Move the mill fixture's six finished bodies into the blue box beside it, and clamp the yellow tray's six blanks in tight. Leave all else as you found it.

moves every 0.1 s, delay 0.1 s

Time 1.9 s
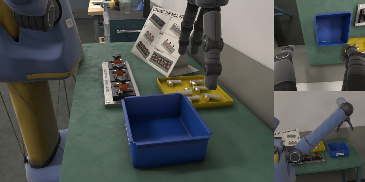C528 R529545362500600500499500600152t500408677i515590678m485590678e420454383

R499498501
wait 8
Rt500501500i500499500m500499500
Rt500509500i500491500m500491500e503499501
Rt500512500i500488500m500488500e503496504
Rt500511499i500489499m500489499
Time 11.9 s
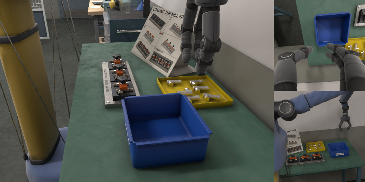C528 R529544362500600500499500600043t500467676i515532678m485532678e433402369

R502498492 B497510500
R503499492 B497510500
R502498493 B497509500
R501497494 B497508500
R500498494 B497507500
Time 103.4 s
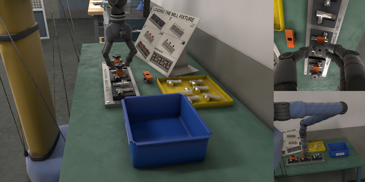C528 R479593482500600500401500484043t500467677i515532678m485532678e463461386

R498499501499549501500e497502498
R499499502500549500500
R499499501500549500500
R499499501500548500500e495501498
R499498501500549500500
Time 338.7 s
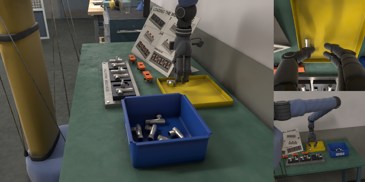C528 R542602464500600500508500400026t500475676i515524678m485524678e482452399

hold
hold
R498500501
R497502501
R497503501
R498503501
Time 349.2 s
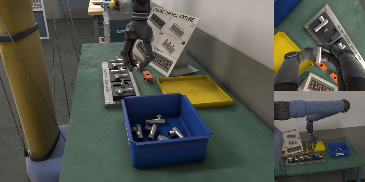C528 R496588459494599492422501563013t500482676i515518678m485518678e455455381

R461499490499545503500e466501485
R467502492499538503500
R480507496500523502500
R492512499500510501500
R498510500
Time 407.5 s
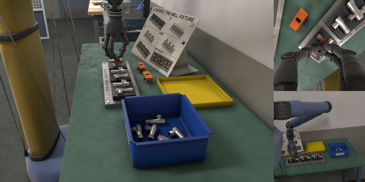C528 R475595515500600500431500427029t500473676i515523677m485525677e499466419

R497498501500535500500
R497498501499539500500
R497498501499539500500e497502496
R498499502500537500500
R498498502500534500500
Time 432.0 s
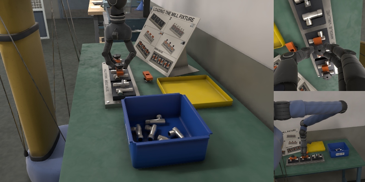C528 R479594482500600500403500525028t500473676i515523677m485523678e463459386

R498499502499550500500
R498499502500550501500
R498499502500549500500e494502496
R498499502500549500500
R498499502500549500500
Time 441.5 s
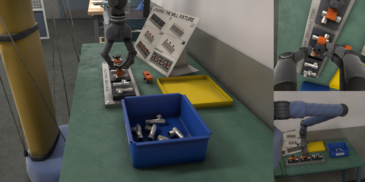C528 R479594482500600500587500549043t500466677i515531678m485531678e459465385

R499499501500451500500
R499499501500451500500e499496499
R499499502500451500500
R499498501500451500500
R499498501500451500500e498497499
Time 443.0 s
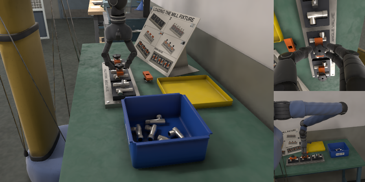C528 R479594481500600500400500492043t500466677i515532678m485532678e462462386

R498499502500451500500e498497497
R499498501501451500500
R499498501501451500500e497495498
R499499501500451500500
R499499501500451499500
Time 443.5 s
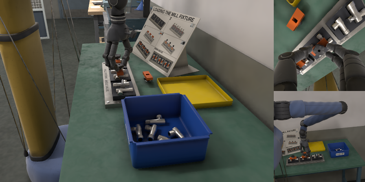C528 R479594482500600500445500417043t500466677i515532678m485532678e463460386

R499499501500454499500e497497498
R499499501500460500500t500502500i500498500m500498500
R499498502500470500500t500510500i500490500m500489500
R499498501500480500500t500503499i500498499m500497499
R499499501500489500500t500508497i500495498m500494498
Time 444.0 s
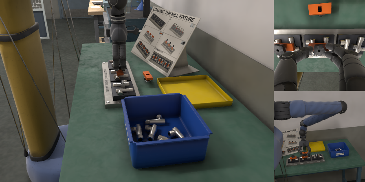C528 R479594482500600500512500401034t500470677i515527678m485526678e464459387

R498499500t500515495i500492497m500492497
Rt500518494i500489497m500489497
R499498500500500500500
Rt500519493i500490497m500487496
hold
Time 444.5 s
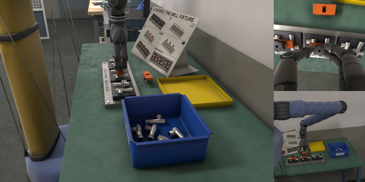C528 R479594482500600500519500402029t500472676i515523676m485524677e464459387

R499498500500507500500
R499498500500515500500
R498498500500525500500e495499498
R498498500500535500500
R499498500499543500500
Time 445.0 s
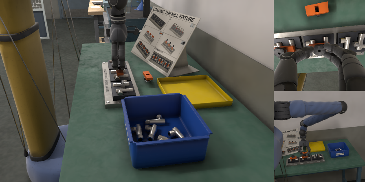C528 R479594482500600500493500400029t500472676i515522676m485524677e464459387

R498498500499547500500e495501496
R498498500500549500500
R499498500500549500500
R498498500499549500500e496501497
R499498501499550500500
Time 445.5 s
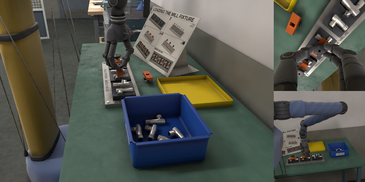C528 R479594482500600500421500439029t500472676i515522676m485524677e462461386

R499498501500549500500
R499498501500549500500e493500495
R498498501500549500500
R499498501499549500500
R499498501499548500500e495502496
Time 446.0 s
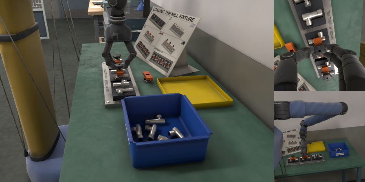C528 R479594481500600500403500524029t500472676i515523676m485524677e462462386

R499498502500548500500
R499498501500549500500e495500498
R500498501500549500500
R500498502499548500500
R500498501499548500500
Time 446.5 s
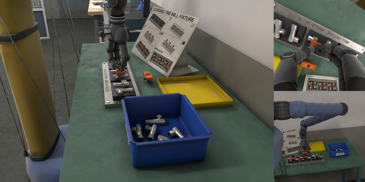C528 R479594481500600500458500591029t500473676i515523676m485525677e461463385

R500498501500549500500e495499498
R500498501500549500500
R500498501499548500500
R501498501499548500500
R501499501499549500500e495502496
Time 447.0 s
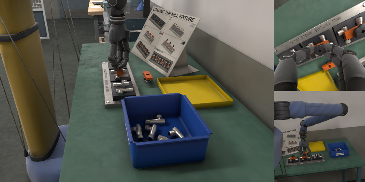C528 R479594482500600500543500590029t500473676i515523676m485525677e460464385

R501499501500549500500
R501498500500549500500e494499497
R501498500499548500500
R501499500499546500500
R501498500499541500500e496500497
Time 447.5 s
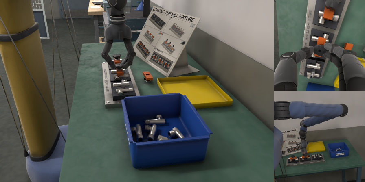C528 R479594482500600500597500523029t500472676i515523676m485524677e459466385

R500498500500532500500t500509497i500494498m500493498
R500499499500522500500t500501500i500500501m500500501
R500498499t500499500i500502500m500502500
R500499500499498500500t500498500i500503500m500503500
R499499500499485500500t500498500i500504500m500504500
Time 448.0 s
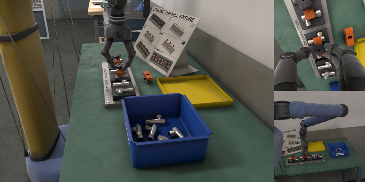C528 R479594482500600500598500482033t500469676i515524677m485525677e458466385

R499499501500472500500t500499499m500503500e498497498
R499498501500461500500
R499498501500455500500i500503500m500502500
R499498501500452500500m500502500e498496498
R499499501500451500500t500500501i500503501
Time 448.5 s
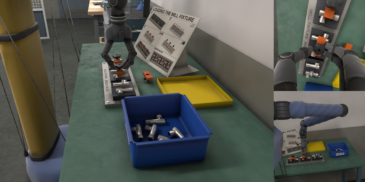C528 R479594481500600500591500542039t500468675i515529677m485529677e459466385

R499499502500450500500t500499501m500502500
R499499502500450500500i500502501e498497497
R499498501500451499500
R499499501500451500500e498495496
R498499501500451500500i500501500
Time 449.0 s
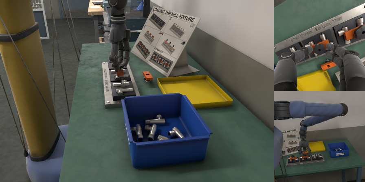C528 R479594482500600500522500598042t500467676i515531678m485532678e460464385

R499498501500451500500t500499500
R499498501500451500500e498497498
R499499501500451500500
R500499501500450500500e499496498
R499499501500450500500
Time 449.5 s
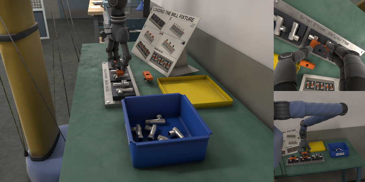C528 R479594482500600500437500578043t500466676i515532678m485532678e461463386

R499499501500451499500e497496497
R498499501501451499500
R499498501500451500500
R499498501500451500500e499496499
R500498502500451500500
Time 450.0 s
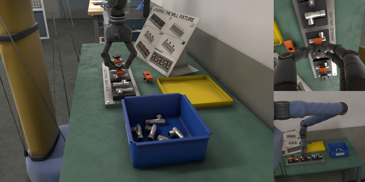C528 R479594482500600500400500498043t500466676i515532678m485532678e462462386

R499499502500451500500
R499499501500451500500e497498497
R499499501500450500500
R499498501500450499500e498495498
R498499501501451500500
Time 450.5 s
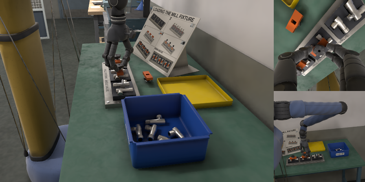C528 R479594482500600499440499420043t500466676i515532678m485532678e463461387

R499499501501453500500
R499499501500458500500e499497499
R499498501500465499500t500506500i500494500m500494500
R499498502500475500500t500502500i500499500m500500501
R499499501500485500500t500506499i500495499m500496500
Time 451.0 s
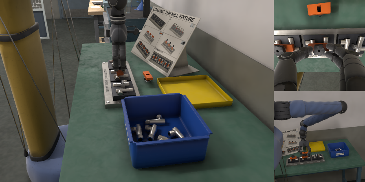C528 R479594482500600500511500401038t500469676i515530678m485529678e464459387

R499499501t500512497i500492498m500492498
Rt500518494i500487496m500487496
Rt500517494
Rt500519493i500489497m500487496
R499498499500503500500t500519494
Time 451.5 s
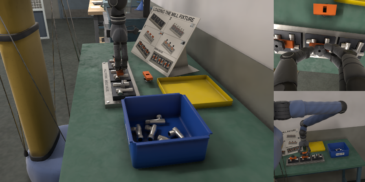C528 R479595482500600500520500402030t500472676i515524676m485525677e464459387

R498498499500511500500
R498498500500521500500m500488497
R498498500499531500500e497500498
R498499500499539500500
R499499500500545500500
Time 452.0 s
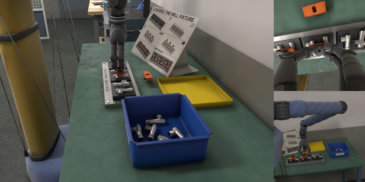C528 R479594482500600500486500401029t500472676i515523677m485524677e464460387

R498498500500549500500e494501497
R498499500500550500500
R498499500499550501500
R498498501499550501500e497502498
R498499501500549500500
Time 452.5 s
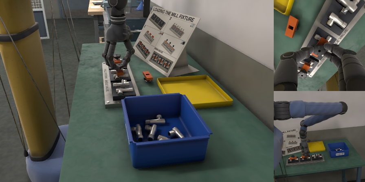C528 R479595482500600500415500447029t500472676i515523677m485525677e463461386

R498499501500549500500e493501496
R498499501499550500500
R499499501499549500500
R499499501500549500500e495500498
R499499501500549500500
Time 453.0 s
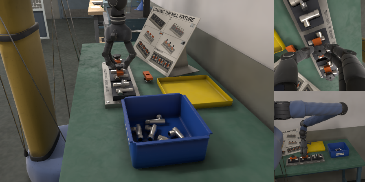C528 R479595481500600500406500533029t500473676i515523677m485525677e462463386

R499499502500549500500
R499499502500549500500
R500499502500549500500e495502498
R500499502499548500500
R500499502499548500500
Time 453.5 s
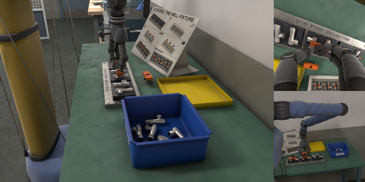C528 R479595481500600500467500594029t500473676i515524677m485525677e460463385

R500499501500549500500e493501496
R501499501500549500500
R501499501500548500500
R501499501499549500500e496502497
R501499501499549500500
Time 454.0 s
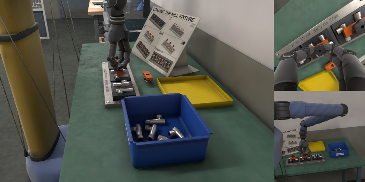C528 R479595482500600500552500585029t500473676i515524677m485525677e460465385

R501499501500549500500e495500498
R501499500500549500500
R501499500499547500500
R501499500499543500500e496501497
R501499500500537500500t500513496i500492498m500491497
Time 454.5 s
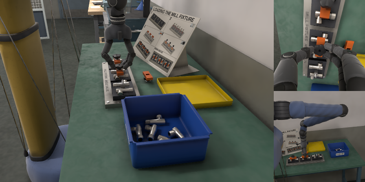C528 R479595482500600500599500514029t500473676i515524677m485525677e459466385

R501499499500526500500t500504499i500498499m500497499
R500499499499515500500t500499500i500501500m500501500
R500499499499503500500t500499499i500503500m500503500
R500499500500491500500t500498499i500504500m500504500
R499499500500477499500t500498499i500504500m500504500e497496498
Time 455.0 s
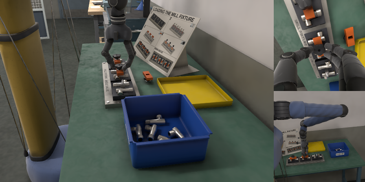C528 R479595482500600500599500483034t500469676i515526677m485526677e459467385

R499499501500465499500m500503500
R499498502500457500500t500499500
R499498502500453500500i500502500m500502500e498498499
R499499501500451500500t500499501i500502501
R499499501500451500500i500502501e498497498
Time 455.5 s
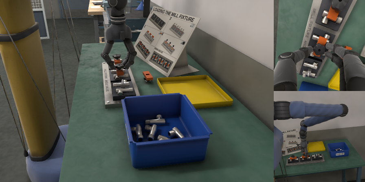C528 R479595482500600500586500551040t500467676i515530677m485531677e459466385

R499499501500451500500i500502501m500501501
R499498501500451499500e498495498
R499499501500452500500
R499498501500452500500
R499498501500451500500e497497497
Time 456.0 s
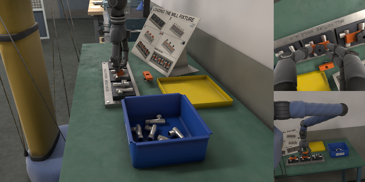C528 R479595482500600500514500599043t500467677i515532678m485532678e461464385

R499499501500451500500
R499499501500451500500
R499499501500451499500e497496497
R499498501500452499500
R499498501500452500500
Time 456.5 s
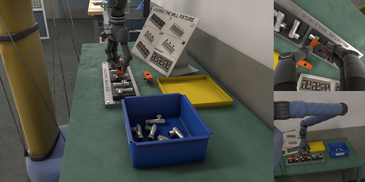C528 R479595481500600500431500572043t500467677i515532678m485532678e461463386

R499499502500451500500e499496498
R499499501500451500500
R499499501500451500500
R499499501500451500500e498497498
R499499501500452500500
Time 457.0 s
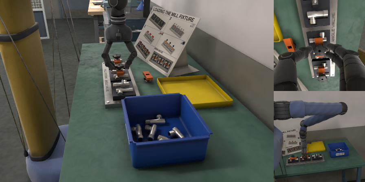C528 R479595482500600500400500491043t500467677i515532678m485532678e462462386

R499498501500452500500
R498498501501451500500e496496498
R499498502501451500500
R499499501500451499500
R499499501500452499500e497498498
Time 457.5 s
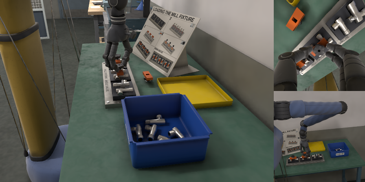C528 R479595482500600500445500417043t500467677i515532678m485532678e463460387

R499499501500456500500
R500498502500462500500t500503500i500497500m500496500
R499499501500472500500t500511500i500489500m500489500
R499499501500482500500t500505499i500496499m500496499
R498499501500491500500t500510497i500494498m500494498
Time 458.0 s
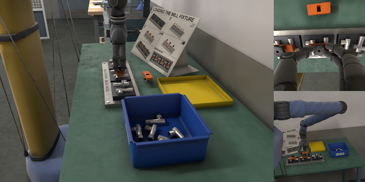C528 R479595482500600500509500400033t500470677i515526678m485526679e464460387

R498499500t500516494i500492496m500491496e496498497
R498499500500500500500t500517494i500490497m500489496e497496497
Rt500519493i500488497m500486496
Ri500489497m500487496
R499498499500501500500
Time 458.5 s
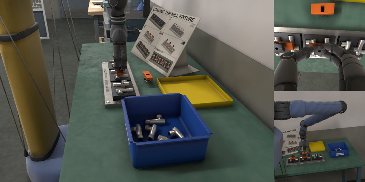C528 R479595482500600500514500401028t500472676i515522677m485524677e465459387

R499498500500508500500
R498498500500516500500
R498498500499527500500
R498498500499536500500t500517495i500491498m500489497
R499498500500543500500t500519493i500490497m500488496e494499496
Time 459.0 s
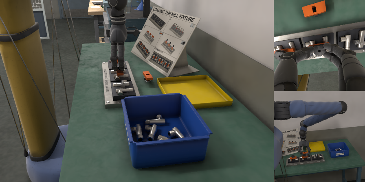C528 R479595482500600500486500401028t500472676i515522677m485524677e464460387

R498498500500548500500
R498498500500551500500
R498498500500551500500
R498498501500551500500e495501498
R498498501499551501500
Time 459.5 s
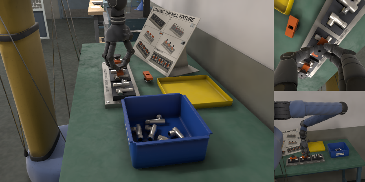C528 R479595482500600500415500447028t500472676i515522677m485524677e462461386

R499498501500551501500
R499498501500550500500
R498498501499550500500e495501496
R499498501499550500500
R499498502500550500500e496499498
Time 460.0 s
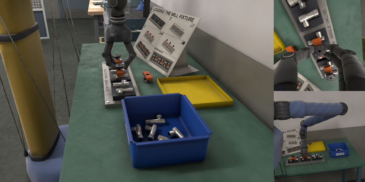C528 R479595481500600500406500535028t500472676i515523677m485524677e462463386

R499498502500550500500
R499498501500550500500
R500498501499550500500
R500498502499550500500t500518494i500488496m500487496e496502497
R500498502500550500500
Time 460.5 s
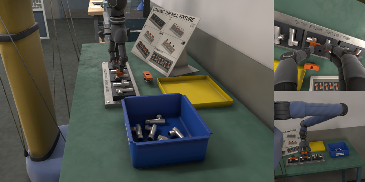C528 R479595482500600500471500596028t500473676i515523677m485525677e461464385

R500498501500550500500e494499497
R500498501499549500500
R501498501499549500500
R501498501499550500500e495501496
R501498500500550500500
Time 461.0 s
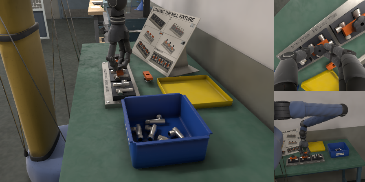C528 R479595482500600500557500582028t500473676i515523677m485525677e460465385

R501498500500550500500
R501498500499550500500e496500497
R501499500499545500500
R501499500499539500500t500515495i500490496m500489497
R500498499499529500500t500507498i500496499m500496499
